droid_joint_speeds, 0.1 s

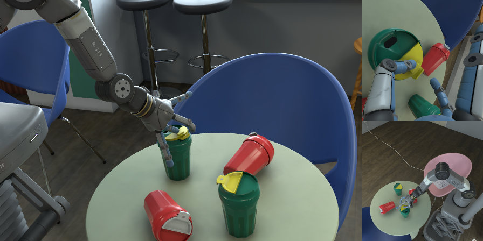R joints -26 48 112 -40 -25 78, 433 273 877, 43 52 -74, 90 -27 34, 38, tips 0 -23 121, 95 0 110, 0 28 123, -95 0 110. Torso joints 258. Camera 804 -596 1462, -34 79 -51, 94 34 -9

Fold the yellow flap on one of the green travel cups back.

[0.00, 0.00, 0.00, 0.00, 0.00, 0.00, 0.64, 0.000, 0.000, 0.000, 0.000, 0.000, 0.000, 0.000, 0.000, 0.000, 0.000, 0.000, 0.000, 0.000]
